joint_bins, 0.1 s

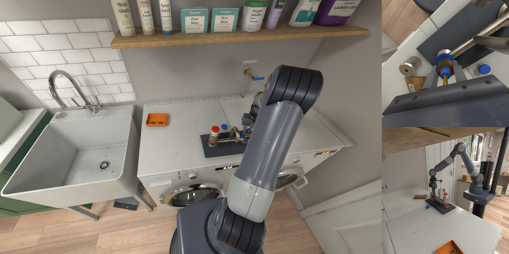R joints 33 44 80 0 55 168, 474 -267 97, 0 0 -100, 36 93 0, 37. Torso joints 548. Camera 19 139 722, 66 -11 -75, -17 -99 0

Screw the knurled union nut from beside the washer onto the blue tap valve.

128 128 128 128 128 128 115 128
